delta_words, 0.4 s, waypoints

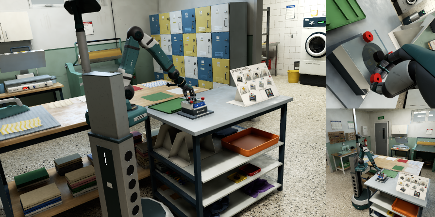R 148 509 1794, 15 97 -16, 72 0 69, 17, tips 13 32 124, 24 63 125, 6 64 125. Base. Camera 624, -2 29 96, 100 8 0

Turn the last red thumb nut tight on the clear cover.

R right 1 tipaway 8 cw 14 tipleft 6 close 15t506525490i498490497m499489495 B500500500
